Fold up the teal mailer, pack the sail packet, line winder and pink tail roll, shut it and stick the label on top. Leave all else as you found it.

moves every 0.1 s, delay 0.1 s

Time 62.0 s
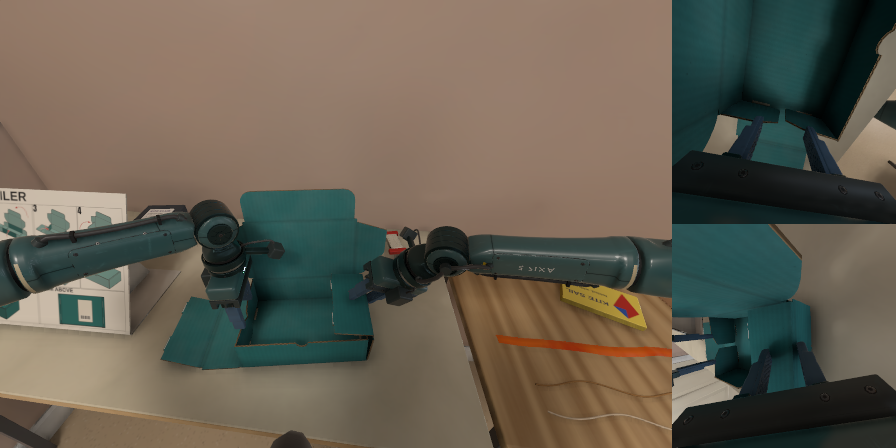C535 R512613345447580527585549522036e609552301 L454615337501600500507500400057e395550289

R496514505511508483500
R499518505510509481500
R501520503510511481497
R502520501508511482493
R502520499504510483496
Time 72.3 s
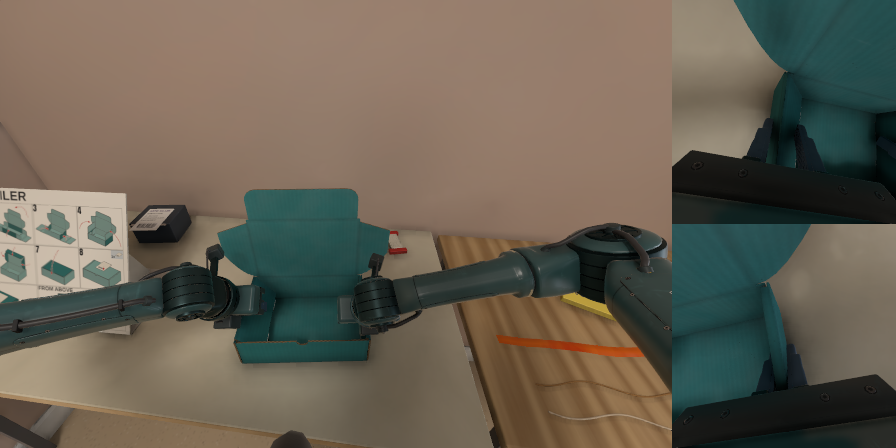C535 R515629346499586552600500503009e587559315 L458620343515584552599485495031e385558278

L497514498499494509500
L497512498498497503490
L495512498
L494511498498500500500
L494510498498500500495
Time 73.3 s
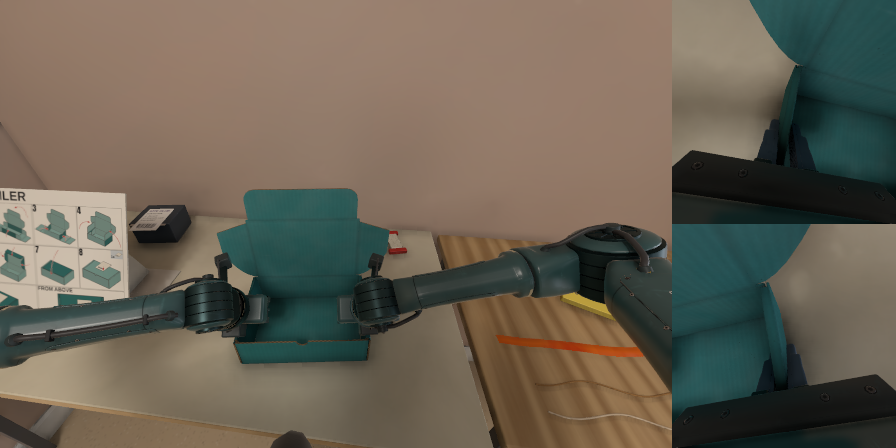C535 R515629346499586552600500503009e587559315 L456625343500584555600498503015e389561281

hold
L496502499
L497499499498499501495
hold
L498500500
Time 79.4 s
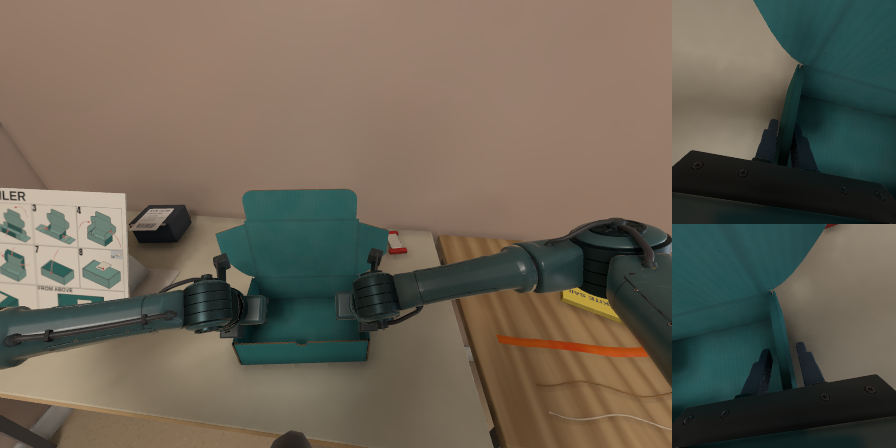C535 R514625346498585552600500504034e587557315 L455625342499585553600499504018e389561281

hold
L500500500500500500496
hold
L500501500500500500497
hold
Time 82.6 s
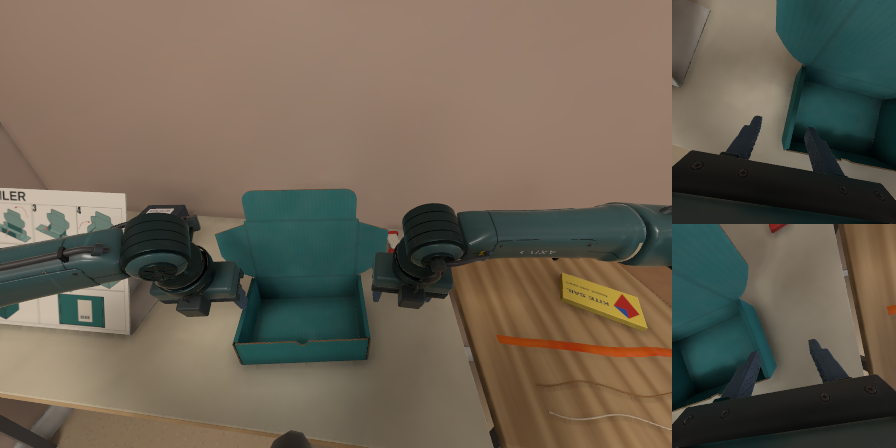C535 R532600334502594533599504484067e605544306 L450600330499594535600500504060e383546277

R557503500498529505504
R557503500498529505500
R556503500498529504504
R556503500498529504500
R556502499498528505504
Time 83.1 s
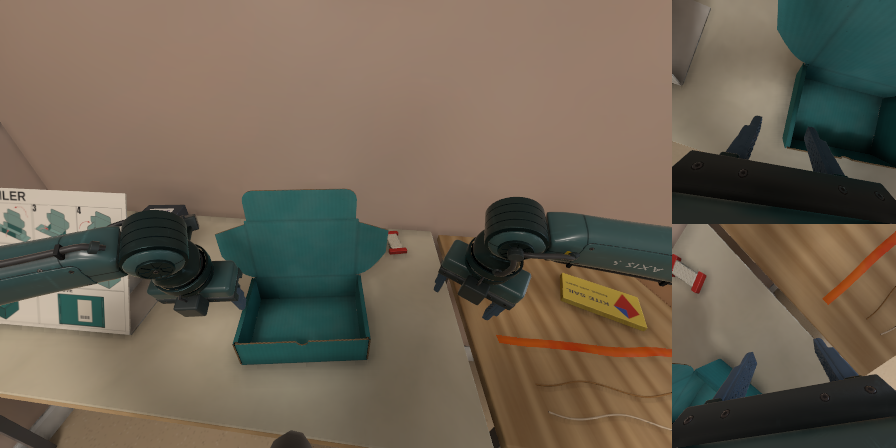C535 R559601334508596527579511440080e623545284 L450600329499594534600499504060e382546277

R556502500498528505500
R555502500498528505505
R556503500498529504500
R555503500498529504504
R556502500498529505500
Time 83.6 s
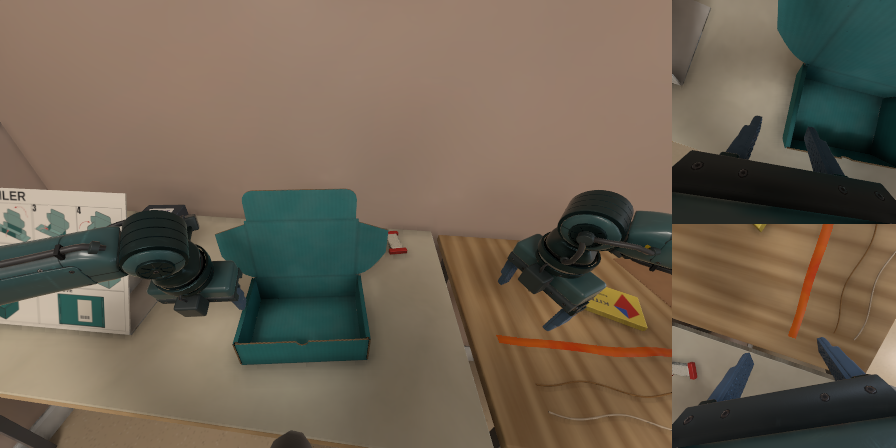C535 R592603333511598517532513406089e631544265 L450600329499594534600500504060e383546277

R556502500498528505504
R555502499498528504500
R554502500498528504504
R555502500498529505500
R554503500498529505505
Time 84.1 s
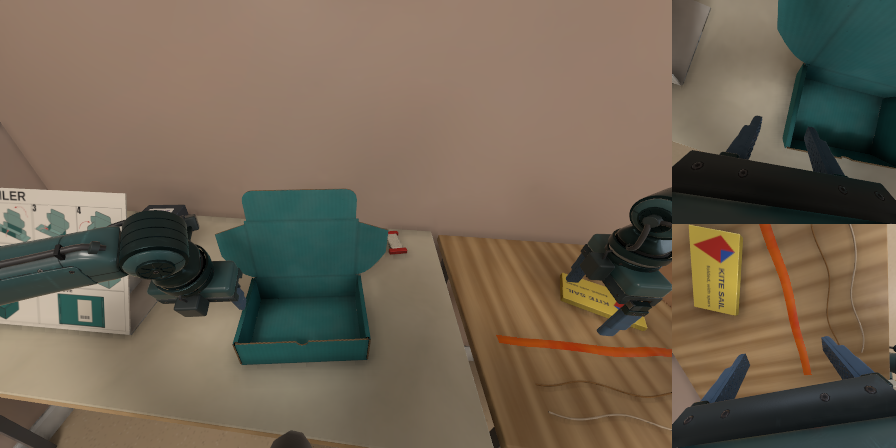C535 R621604333509599508479510403101e633542256 L450600329499594534600500504060e383546277

R555502500498529504500
R554502500498528504504
R555502501498528504500
R550502501499526504500
R531502501500516502500
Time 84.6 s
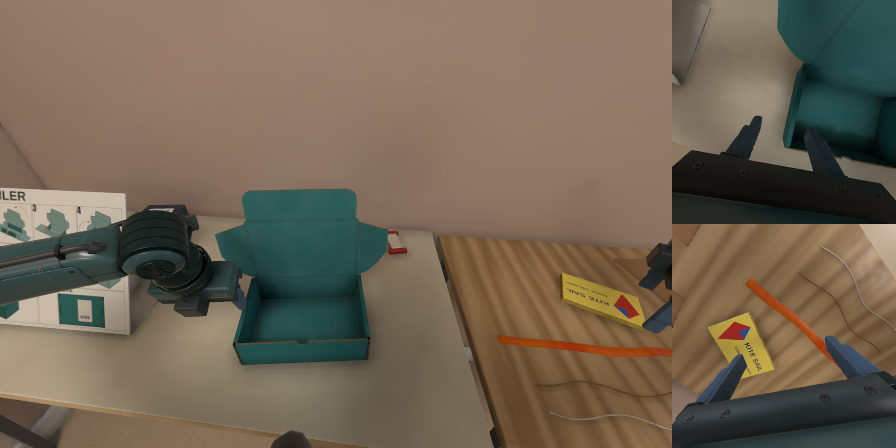C535 R651605333502600501431502427110e633543260 L450600329499594534600500504060e383546277

R511501500500506500500
hold
hold
hold
hold
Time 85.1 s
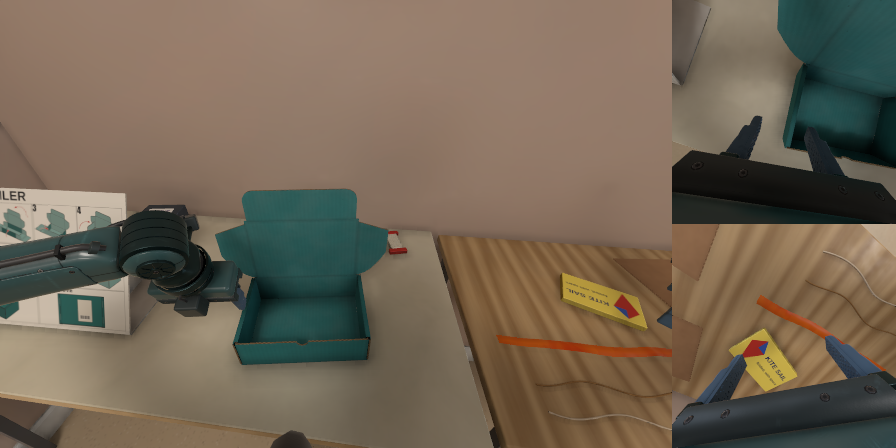C535 R659605333500600500421500438110e632544263 L450600329499594534600500504060e383546277

B499498502
B495494508
B489487516
B483480525
B478474532
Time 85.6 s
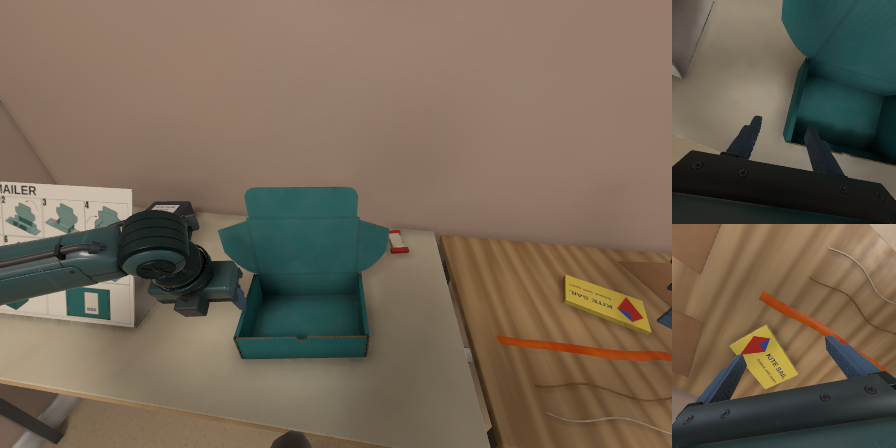C535 R659605333500600500421501438110e631544262 L450600329499594534600499504060e382546278

B475470538
B472466542
B471464544
B470464544
B472466543
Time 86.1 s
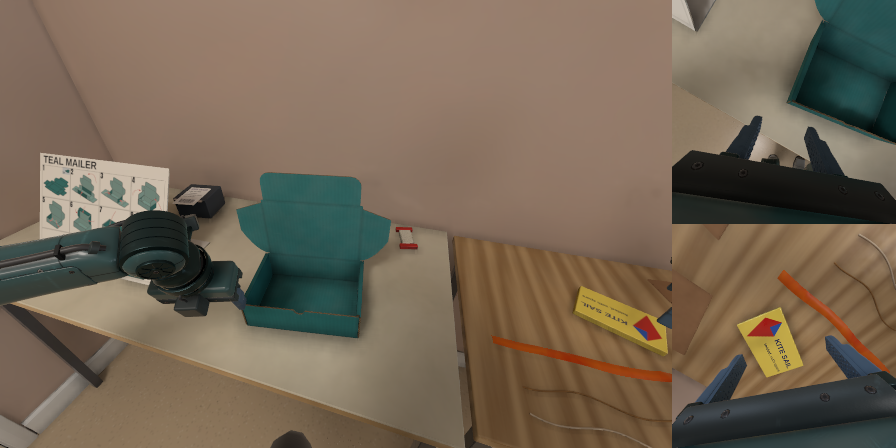C535 R659605333500600500421500438110e630544262 L450600329499594535600500504060e381546280

B474468541
B477472535
B481477529
B485483522
B491490513
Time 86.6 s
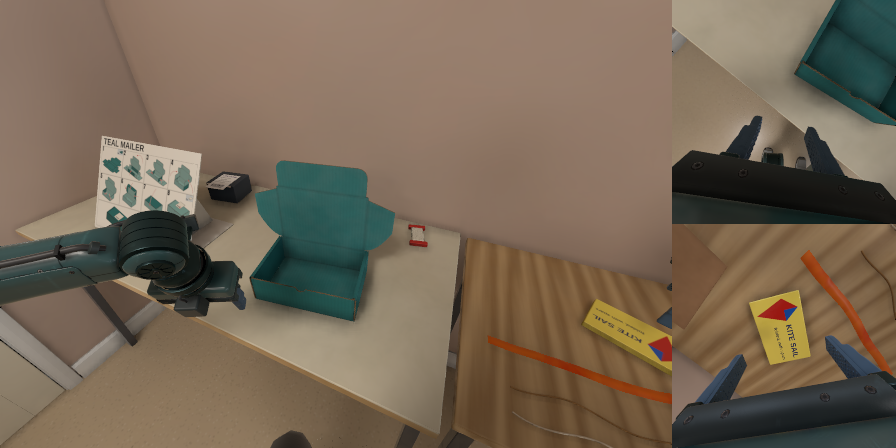C535 R659605333500600500421500438110e631544263 L450600329499594535600500504060e382546278

hold
hold
R498518501 B500500500
R498535501
R498544501
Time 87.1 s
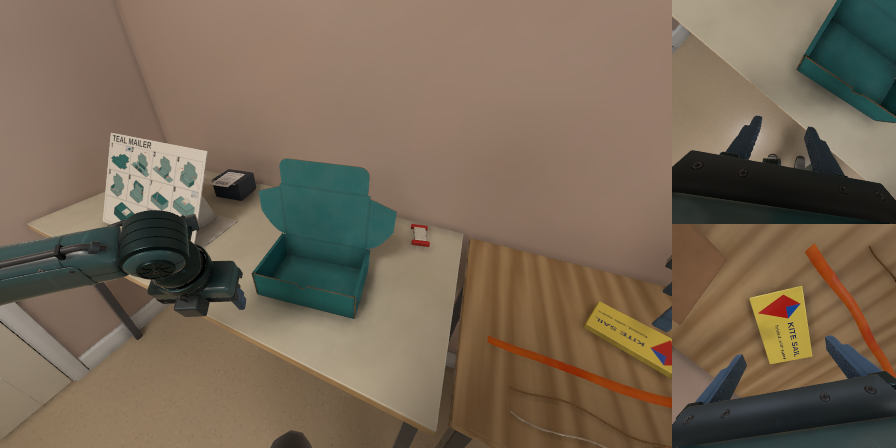C535 R658610333500600500421500438110e632544263 L450600329499594534600499504060e383546277

R497540502500499500500
R497525501
R499508500500500500500
hold
hold
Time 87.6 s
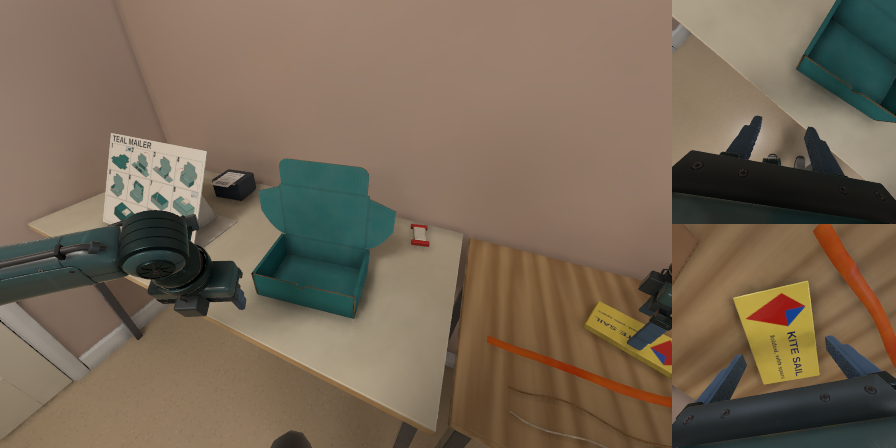C535 R657623333500600500422500438110e631547267 L450600329499594534600500504060e383546277

hold
hold
hold
R500499501
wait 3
R503508499500501500500
R505516499500502500500
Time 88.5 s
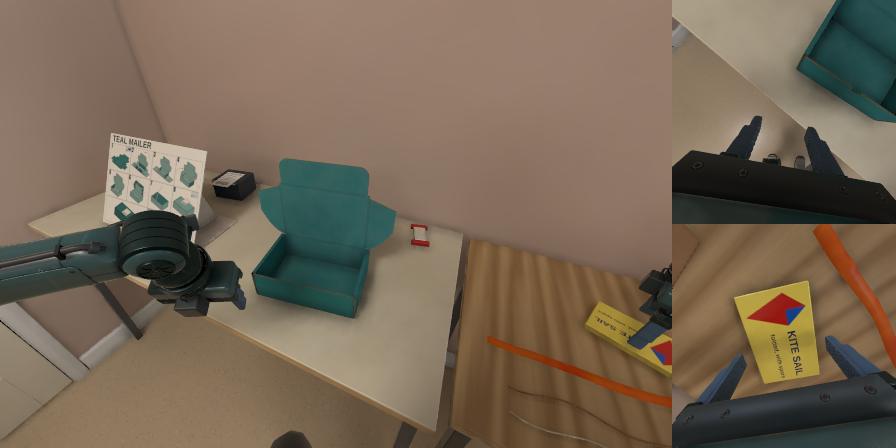C535 R658623333500600500422500438110e631547267 L450600329499594534600500504060e383546277

R504519499
R501516500
R501509499
R500503500
hold
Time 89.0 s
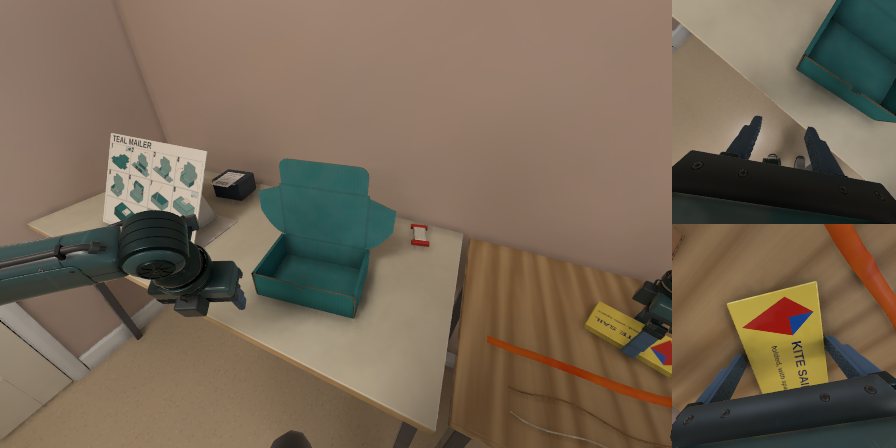C535 R659630333500600500421500439110e630549269 L450600329499594534600500504060e383546277

R500500500500500500482
hold
R500500500
hold
hold
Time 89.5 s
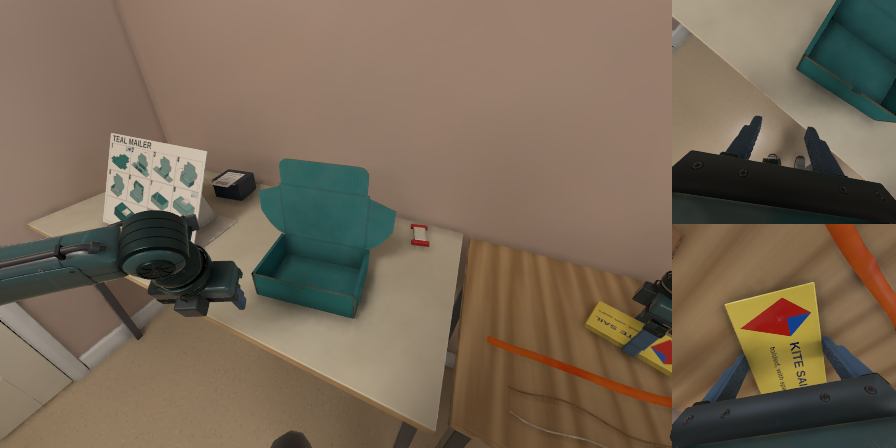C535 R659630333500600500421500439098e630549269 L450600329499594534600500504060e383546277

hold
R500478500500500500493
R500456500500500500504
R498445499
R492449498500499500500
R478460495499497500500
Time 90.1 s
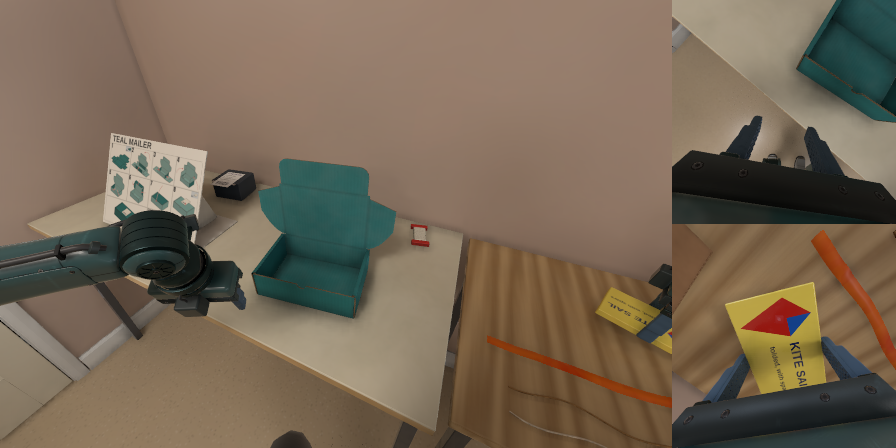C535 R659616333500600500421501439097e631545265 L450600329499594534600500504060e383546277

R464471491499496500500
R455485488500495500500
R450494488500494501500
R448500487499494501500
R447501487499494501500
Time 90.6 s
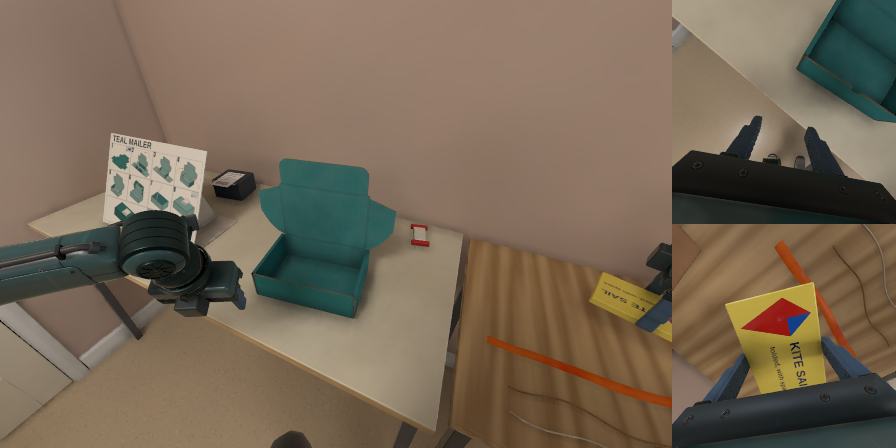C535 R640602329501600500426501433097e633541254 L450600329499594534600500504060e383546277

R447500487500494501500e502500492
R447500488500494501500e501503496
R448500488500494501500
R447500487499494501500
R448500487499494501500
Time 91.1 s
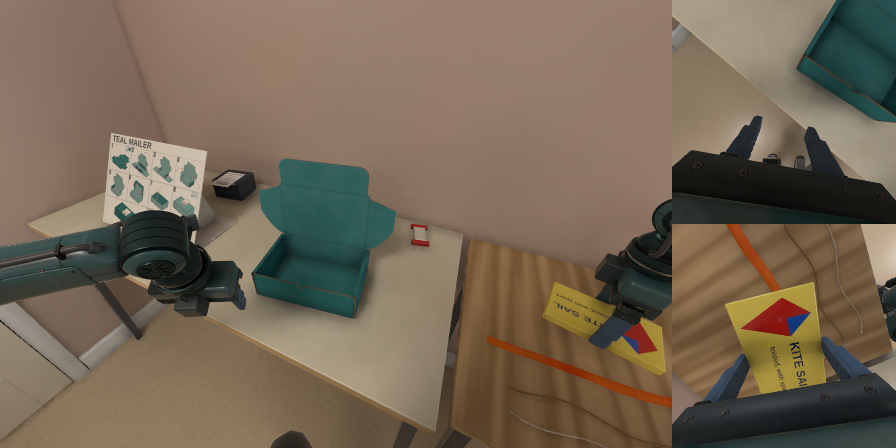C535 R615602323501600500433501426097e634541251 L450600329499594534600500504060e383546277

R447500488500493500500
R448500488500493500500
R448499487500494501500
R449499488500494501500
R448500488500494501500
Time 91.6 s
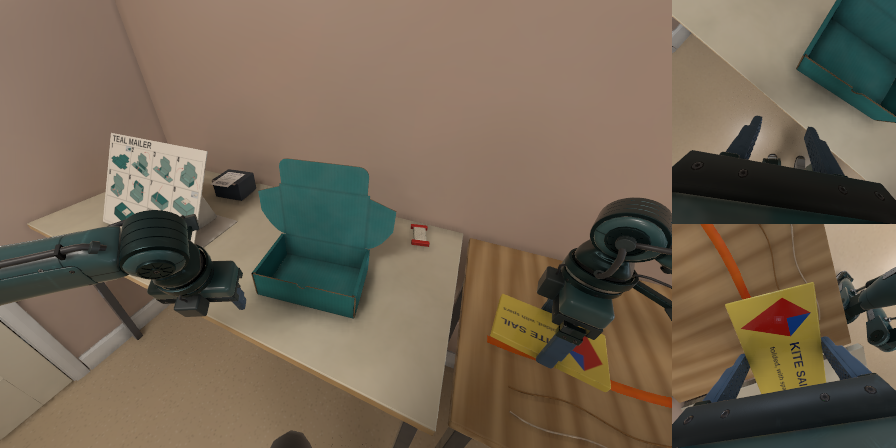C535 R585602316501600500442501418097e633542258 L450600329499594534600500504060e383546277

R449500488499494500500
R448499487499494500500e486507544
R448499487500494500500
R449499488500494501500
R449499488500494501500
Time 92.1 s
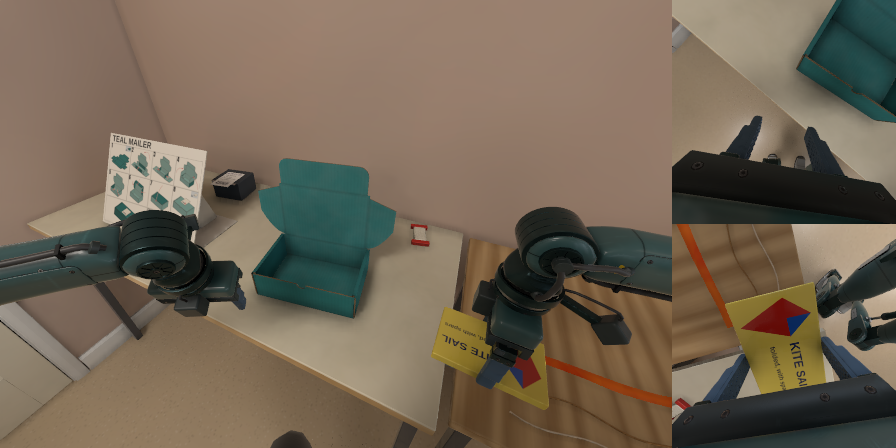C535 R557601309501600500452501412097e625546280 L450600329499594534600500504060e383546277

R449499488500494501500
R448499488500494500500
R449499488500494500500
R448499488500494501500e446504540
R449499488500494501500e444501534
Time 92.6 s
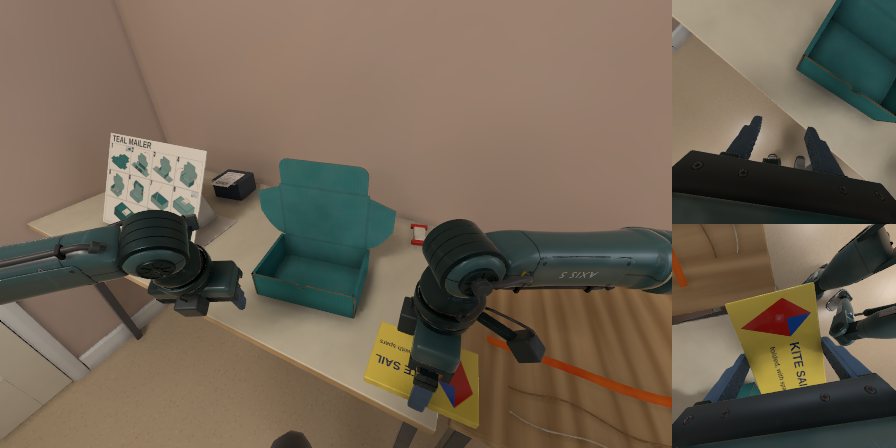C535 R529601302501600500462500408097e603552306 L450600329499594534600500504060e383546277

R449499488500494500500
R453499489500494500500
R470499493500496501500
R489500497
hold
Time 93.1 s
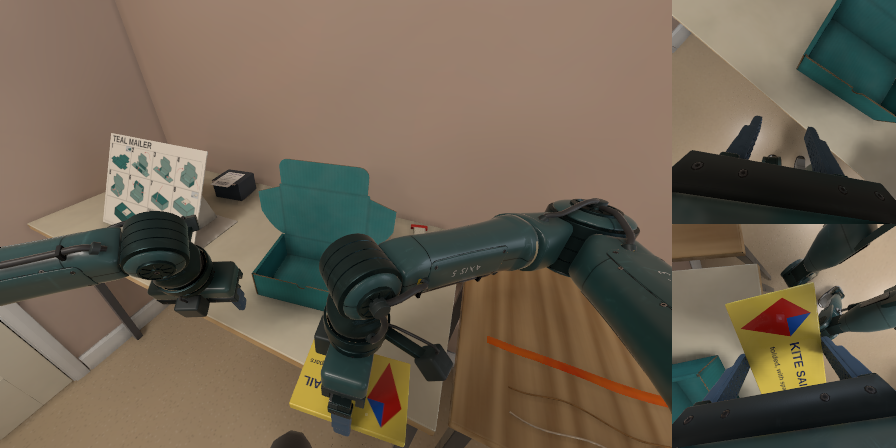C535 R505601297501600500471501404097e576553319 L450601329499594534600500504060e383546277

hold
hold
B504504500
B511511500
B519518500
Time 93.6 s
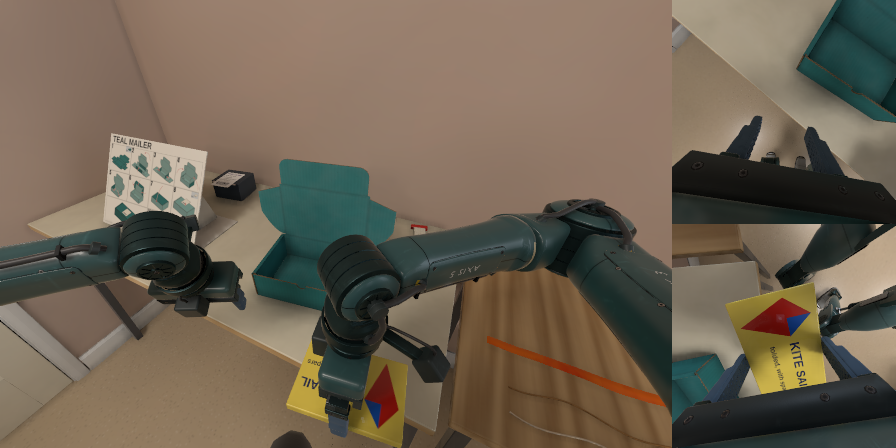C535 R505601297500600500471500404097e576553320 L450600329499594535600500504060e382546277

B525525500
B530529500
B533532500
B534533500
B533532500
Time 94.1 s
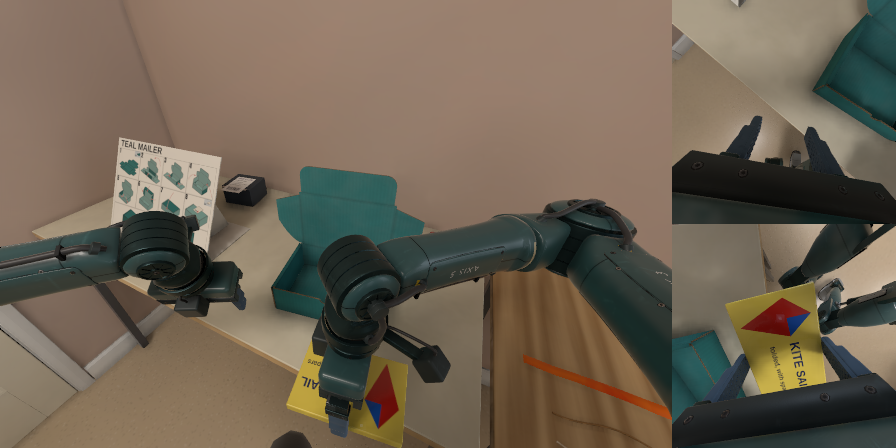C535 R505601297500600500471500404097e576553320 L450600329499594534600500504060e383546277

B530530500
B525525500
B519518500
B511510500
hold
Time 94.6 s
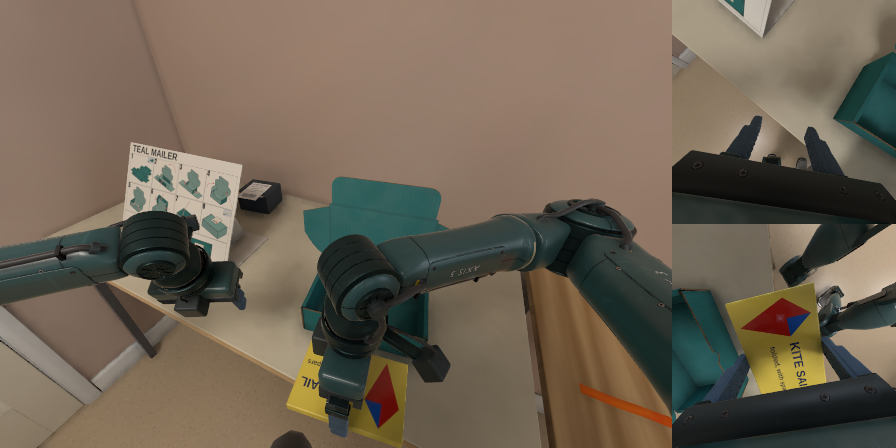C535 R505601297500600500471500404097e576553319 L450601329499594534600499504060e383546276

hold
R506500520502500499500 B500500500
R511500542505500499500
R513500551505500499500
R513500550506500498500
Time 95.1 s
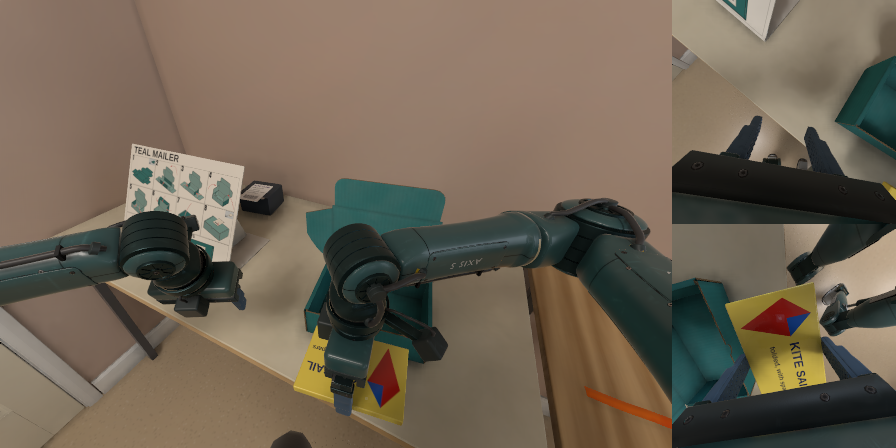C535 R507601305501600503472503404097e580552318 L450600329499594534600500504060e383546277

R514500550506500498500
R513500550506500498500
R514500551506500499500
R513502548505500499500
R512512543499501501500
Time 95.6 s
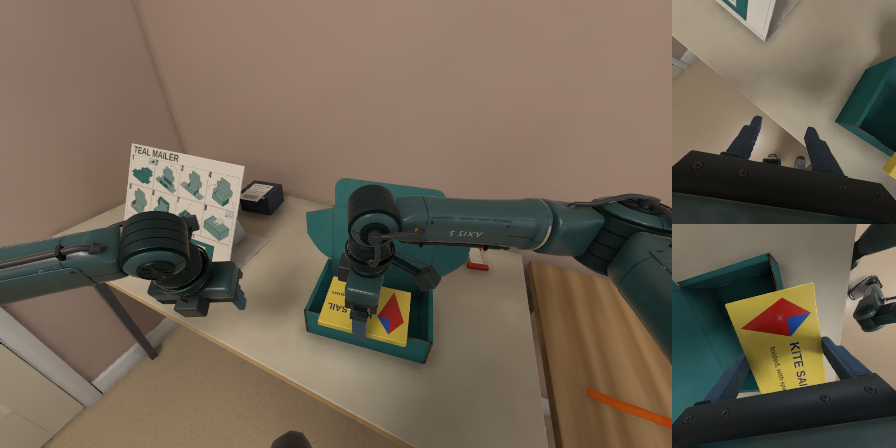C535 R515601332504599513472513405097e587550316 L450600329499594534600500504060e383546277

R509524534492500503500
R505537522490500503500
R502544511491500503500
R500545504495500502500
R500542501498500501500
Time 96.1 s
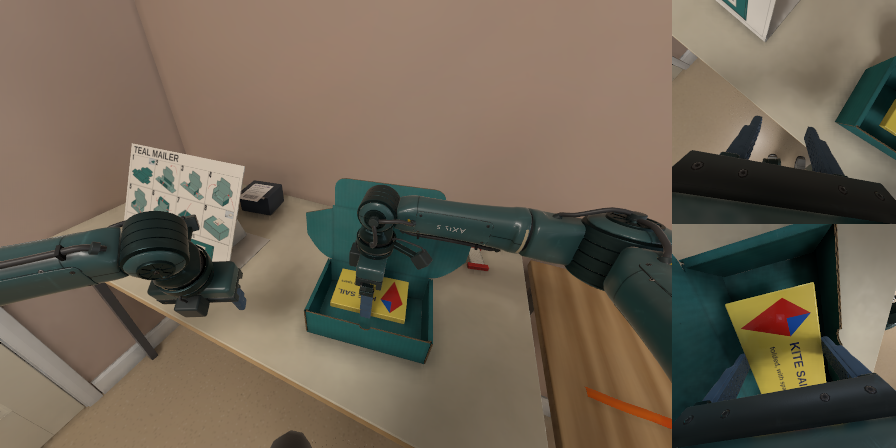C535 R519616348501600502471502404097e586556315 L450600329499594534600500504060e383546277

R500532499
R499521499
R499510500
R500503500
hold
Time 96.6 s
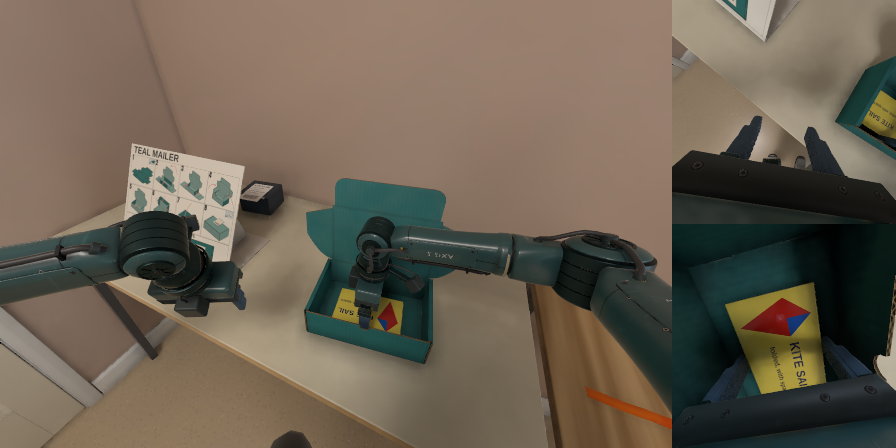C535 R519630348500600500472500404097e585563314 L450600329499594534600500504060e383546277

hold
R500500500500500500510
R500500500500500500509
hold
hold
R500488500
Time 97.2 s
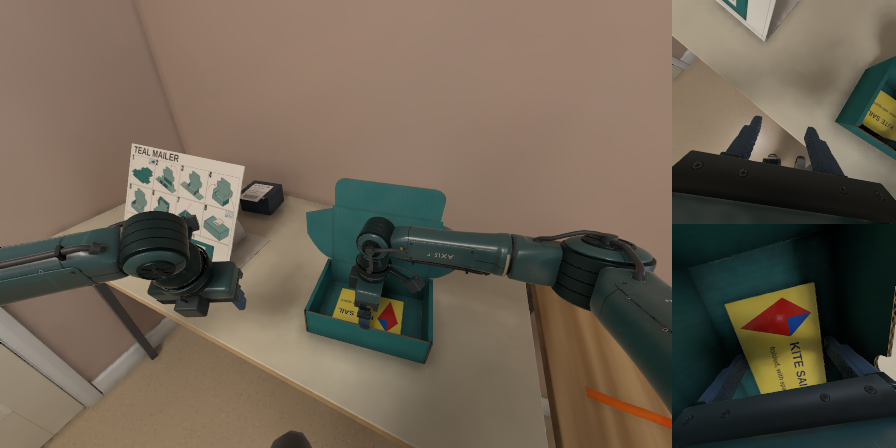C535 R519630348500600500471500404106e585563314 L450600329499594534600500504060e383546277

R500466500
R502449498501499500500e507474503
R504446494503497499497
R514453487505492497500
R528467480506485495495
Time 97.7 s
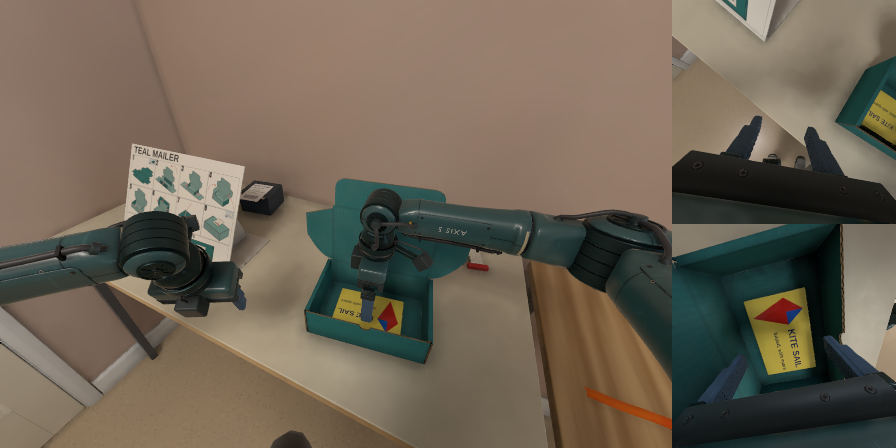C535 R520612347500600502473502404103e588554315 L450601329499594534600500504060e383546277

R541480478505479495490
R549492480502475495500
R553499482499473494496
R555501483498473494500
R555501483498473494496
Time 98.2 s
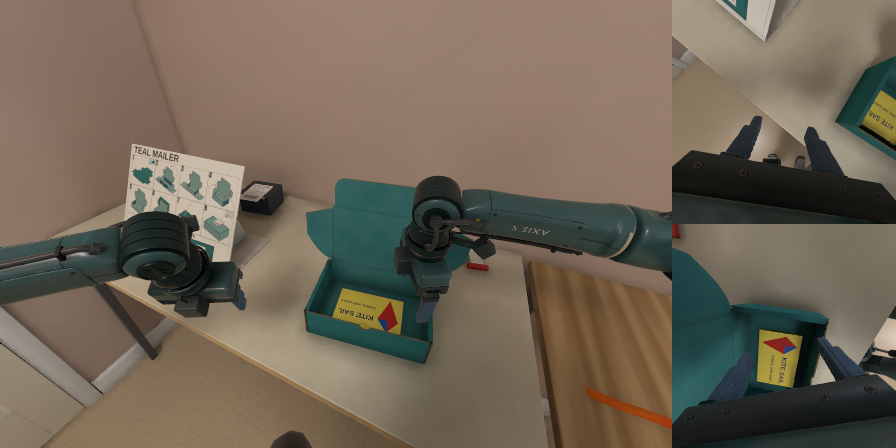C535 R541602337506599510512510401089e607548303 L450601329499594534600499504060e383546277

R554501483498473494500
R554501486498472493496
R556502492499471493500
R552503505501470493497
R546505523503469494500
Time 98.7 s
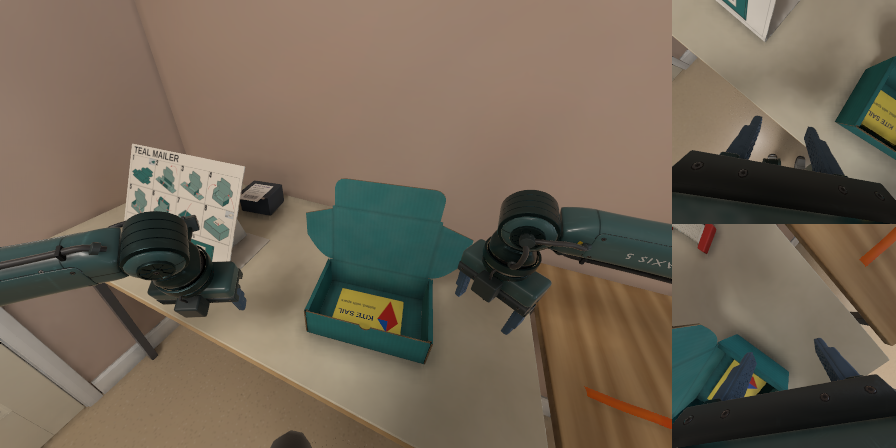C535 R570603329511599513559504420081e626546280 L450601329499594534600499504060e383546277

R538506539505469494500
R531507547506471495500
R526507551506474496497
R522507553506478497500
R518508554505483497500e491501522
